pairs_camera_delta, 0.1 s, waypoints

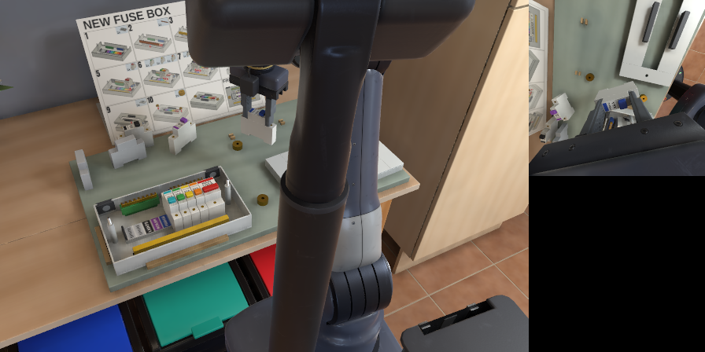R -13 -129 1044, -2 71 70, 85 38 -36, 44. Camera 806, 3 -72 -70

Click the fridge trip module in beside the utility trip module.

position x=-26 y=+12 z=-23 rotation rx=-0.3 ry=+2.9 rz=+3.1 grip=-10
